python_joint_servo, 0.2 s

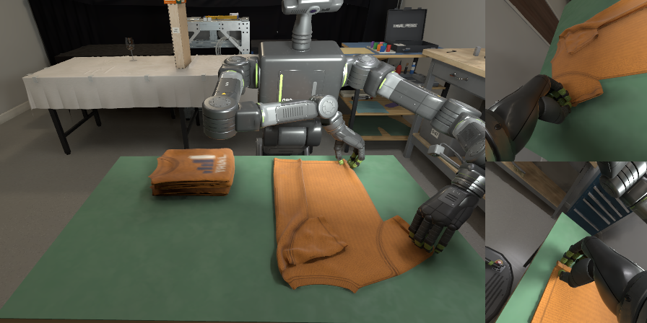R joints 93 9 -93 119 -113 56 -153, 285 144 15, 0 0 -100, 3 100 0, 14, tips 15 32 124, 21 60 125, 4 61 125, -13 59 122, -28 61 109. L joints 79 43 -62 70 98 -65 -42, 628 222 13, 3 -6 -100, -48 87 -7, 0, tips 17 -46 119, 21 -60 124, 4 -59 123, -12 -61 122, -28 -63 109. Torso joints 181. Base. Camera 1120 -164 510, -86 -3 -51, -3 100 -2
right.servo_j([1.622, 0.151, -1.616, 2.074, -1.978, 0.978, -2.671])
right.gripper.move(0.014)
right.move_thumb(0.015, 0.032, 0.124)
right.move_index(0.021, 0.060, 0.125)
right.move_middle(0.004, 0.061, 0.125)
right.move_ring(-0.013, 0.059, 0.122)
right.move_little(-0.028, 0.061, 0.109)
left.servo_j([1.376, 0.742, -1.089, 1.227, 1.706, -1.134, -0.740])
left.gripper.move(0.000)
left.move_thumb(0.017, -0.046, 0.119)
left.move_index(0.021, -0.060, 0.124)
left.move_middle(0.004, -0.059, 0.123)
left.move_ring(-0.012, -0.061, 0.122)
left.move_little(-0.028, -0.063, 0.109)
torso.move(0.181)
base.move(0.000, 0.000, 0.000)

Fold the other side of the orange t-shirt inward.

right.servo_j([1.618, 0.160, -1.619, 2.082, -1.983, 0.976, -2.671])
right.gripper.move(0.006)
right.move_thumb(0.015, 0.035, 0.124)
right.move_index(0.021, 0.055, 0.125)
right.move_middle(0.004, 0.056, 0.125)
right.move_ring(-0.013, 0.054, 0.122)
right.move_little(-0.028, 0.056, 0.109)
left.servo_j([1.379, 0.734, -1.090, 1.219, 1.704, -1.135, -0.740])
left.move_thumb(0.018, -0.054, 0.116)
left.move_index(0.020, -0.050, 0.121)
left.move_middle(0.004, -0.056, 0.123)
left.move_ring(-0.012, -0.058, 0.122)
left.move_little(-0.028, -0.060, 0.109)
